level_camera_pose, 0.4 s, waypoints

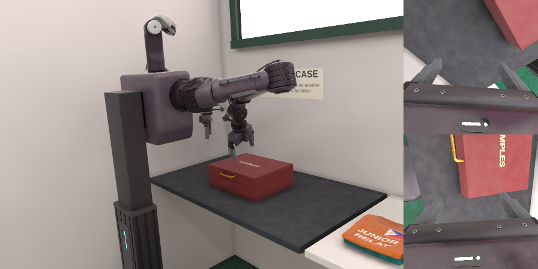R 155 400 1453, 12 91 40, 74 -35 57, 110. L 7 410 1887, 0 100 0, -13 0 -99, 110. Base. Camera 653, -2 21 98, 100 8 0
R539600613512591540574465557110 L502603722500600500487500401110 B500500500

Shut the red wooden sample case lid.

done
